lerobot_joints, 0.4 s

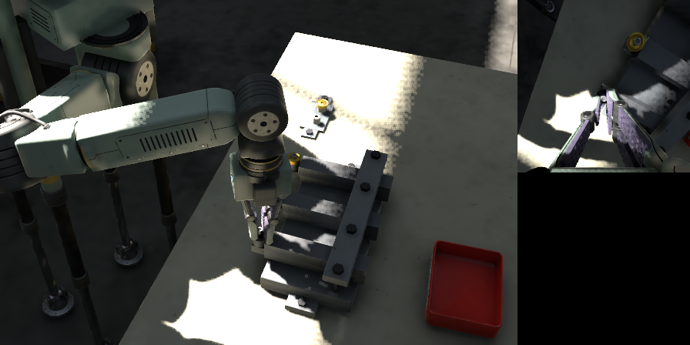R joints 66 105 -72 111 -69 101 -93, 649 -53 90, 0 0 -100, 59 80 0, 8. Torso joints 583. Base. Camera 1134 -553 895, -50 51 -70, 72 70 0
{"j1.pos": 65.8, "j2.pos": 105.3, "j3.pos": -71.9, "j4.pos": 111.4, "j5.pos": -68.9, "j6.pos": 100.6, "j7.pos": -93.5, "grip.pos": 7, "t1.pos": 582.9, "forward.pos": 0.0, "left.pos": 0.0, "turn_left.pos": 0.0}

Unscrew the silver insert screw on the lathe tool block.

{"j1.pos": 64.5, "j2.pos": 103.8, "j3.pos": -70.7, "j4.pos": 111.5, "j5.pos": -69.9, "j6.pos": 102.2, "j7.pos": -147.8, "grip.pos": 0, "t1.pos": 582.9, "forward.pos": -0.2, "left.pos": 0.0, "turn_left.pos": 0.0}
